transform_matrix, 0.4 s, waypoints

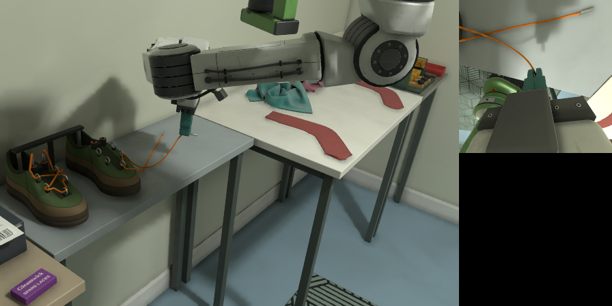R 818 103 89, 6 2 -100, 76 -64 3, 5. Camera -203 718 664, 70 -54 -47, -56 -82 10
matrix: 0.642 0.764 0.064 0.818 0.765 -0.644 0.022 0.103 0.058 0.035 -0.998 0.089; gripper: 0.005

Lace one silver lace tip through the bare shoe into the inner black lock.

matrix: 0.976 0.155 0.152 0.805 0.149 -0.988 0.050 0.135 0.158 -0.026 -0.987 0.117; gripper: 0.000
